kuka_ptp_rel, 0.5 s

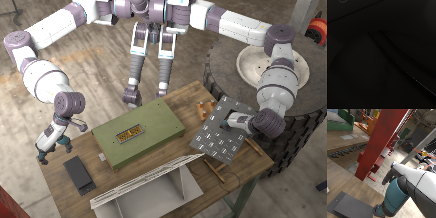R joints 125 32 -85 87 53 -100 94, 895 -161 147, 2 -2 -100, 72 -69 2, 49, tips 22 11 153, 22 105 155, 9 54 93. L joints 136 70 -104 81 126 -105 -94, 620 540 111, -17 14 -98, 38 92 7, 59, tips 22 -18 153, 33 -99 155, 9 -97 154. Torso joints 349. Base. Camera 1430 373 1255, -60 -12 -79, -19 98 0

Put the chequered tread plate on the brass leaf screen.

R: PTP_REL {A1 -0.07, A2 0.00, A3 -0.03, A4 0.03, A5 -0.02, A6 0.03, A7 0.05}
R: GRIP(49.2)
L: PTP_REL {A1 3.28, A2 4.50, A3 -0.01, A4 9.91, A5 2.41, A6 7.26, A7 16.49}
L: GRIP(44.2)
L: SET_thumb({thumb_x -1.6, thumb_y 0.3, thumb_z 0.0})
SET_torso({t1 0.8})
